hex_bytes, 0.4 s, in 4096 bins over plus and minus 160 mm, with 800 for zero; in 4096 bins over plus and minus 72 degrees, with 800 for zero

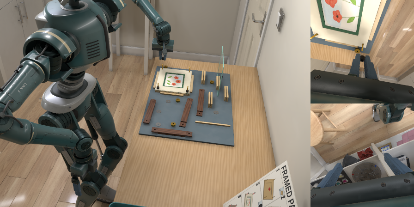R -221 987 789, 0 100 -1, 34 1 94, 110. L 74 900 1569, 4 95 30, -99 0 15, 12. Base. Camera 1003, 2 61 79, 100 -4 0

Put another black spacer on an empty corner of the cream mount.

80080080080080080000080F804831800800800FFF800800800
